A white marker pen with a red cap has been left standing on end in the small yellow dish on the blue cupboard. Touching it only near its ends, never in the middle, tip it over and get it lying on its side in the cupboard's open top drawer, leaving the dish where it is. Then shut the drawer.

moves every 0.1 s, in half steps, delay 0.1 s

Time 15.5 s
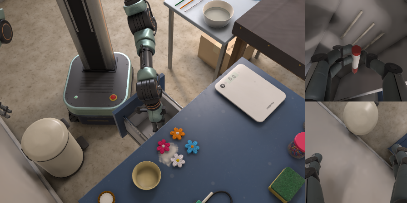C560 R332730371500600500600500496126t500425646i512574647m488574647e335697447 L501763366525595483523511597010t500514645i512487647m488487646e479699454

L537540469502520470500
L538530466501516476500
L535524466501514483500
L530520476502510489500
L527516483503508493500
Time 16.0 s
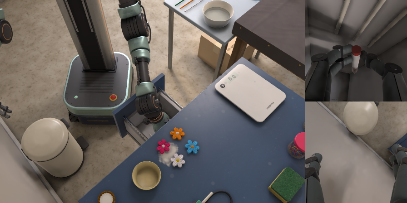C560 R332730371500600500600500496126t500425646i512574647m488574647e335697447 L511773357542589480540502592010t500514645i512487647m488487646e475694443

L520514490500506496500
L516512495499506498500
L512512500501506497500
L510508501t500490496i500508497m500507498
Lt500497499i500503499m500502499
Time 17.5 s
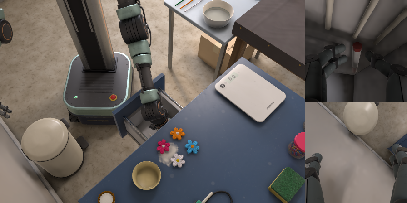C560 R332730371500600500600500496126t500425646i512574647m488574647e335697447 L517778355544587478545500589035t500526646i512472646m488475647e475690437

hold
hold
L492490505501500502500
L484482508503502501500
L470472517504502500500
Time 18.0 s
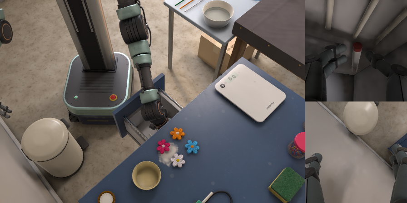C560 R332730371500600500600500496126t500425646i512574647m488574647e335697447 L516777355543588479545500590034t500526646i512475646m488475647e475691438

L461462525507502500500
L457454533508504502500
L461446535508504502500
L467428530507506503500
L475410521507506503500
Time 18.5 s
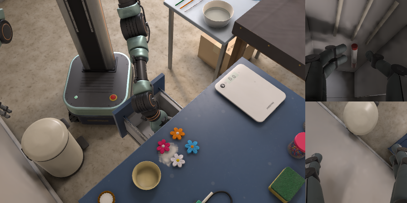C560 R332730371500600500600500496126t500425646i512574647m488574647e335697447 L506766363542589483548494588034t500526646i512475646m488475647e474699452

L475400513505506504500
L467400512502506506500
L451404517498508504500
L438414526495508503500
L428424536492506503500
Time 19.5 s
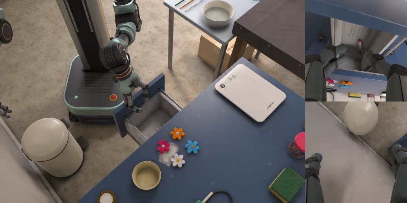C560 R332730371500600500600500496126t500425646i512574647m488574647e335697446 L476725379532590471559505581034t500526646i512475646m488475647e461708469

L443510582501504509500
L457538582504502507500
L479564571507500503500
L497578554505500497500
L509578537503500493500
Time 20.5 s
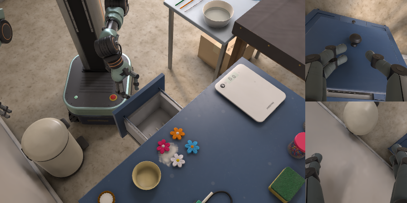C560 R332730371500600500600500496126t500425646i512574647m488574647e335697446 L470745400533590472561502579034t500526646i512475646m488475647e453709494

L528498473495506492500
L535496466495506489500
L545496452494506487500
L554496444493506485500
L562496437492508484500m500498501
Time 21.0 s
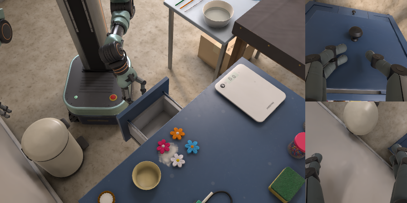C560 R332730371500600500600500496126t500425646i512574647m488574647e335697446 L479746391539586467566499575033t500526646i512475646m488476646e462709487

L563496436493508485500
L562496434493506485500
L559496436493506485500
L554498444494504487500m500498501
L547498451494504490500m500497501
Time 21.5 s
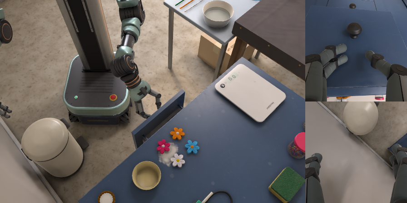C560 R332730371500600500600500496126t500425646i512574647m488574647e335697446 L495745374548578460570494571033t500526646i512475646m488476646e472707476

L539498461495504492500
L530498469497502495500
L523498476497502495500
L519498481m500497500
L516498485498502497500
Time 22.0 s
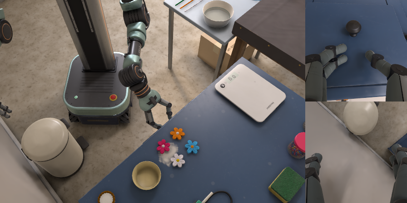C560 R332730371500600500600500496126t500425646i512574647m488574647e335697446 L503745365551574456571492569034t500526646i512475646m488475647e475705470

L512498490m500499500
L507498496m500501500
L502498499m500502500
hold
hold
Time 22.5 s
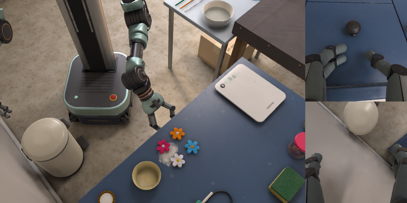C560 R332730371500600500600500496126t500425646i512574647m488574647e335697447 L506745362552573455572491569034t500526646i512475646m488474647e476705468

L489490512t500504500i500496500m500496500
L477480524t500513500i500488500m500488500
L464468540t500517500i500483500m500483500
R499498503 L454460551
L448458557
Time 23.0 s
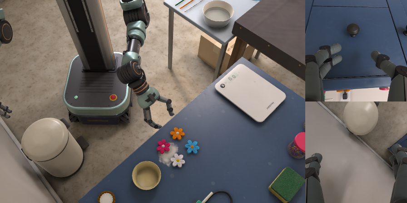C560 R332730371500600500600500496126t500425646i512574647m488574647e335697447 L499740369552573455572492569064t500542646i512460647m488460647e473707475

L451460553
L460468542
L473478529
L488488515
hold
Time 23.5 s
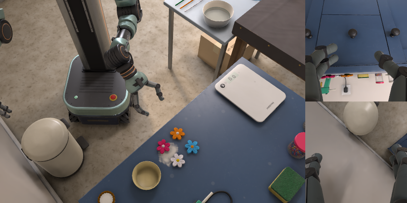C560 R332730371500600500600500496126t500425646i512574647m488574647e335697447 L490733379552573455572491569069t500544646i512457646m488457647e466709482

hold
hold
hold
hold
hold
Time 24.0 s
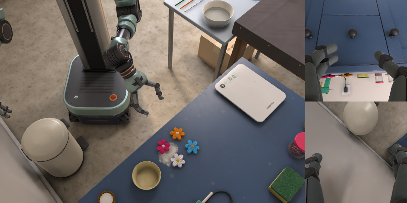C560 R332730371500600500600500496126t500425646i512574647m488574647e335697447 L490733379552573455572491569069t500544646i512457646m488457647e466709482

hold
hold
hold
hold
hold
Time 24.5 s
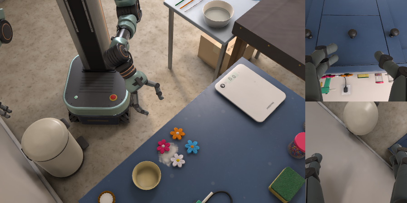C560 R332730371500600500600500496126t500425646i512574647m488574647e335697447 L490733379552573455572491569069t500544646i512457646m488457647e466709482

done
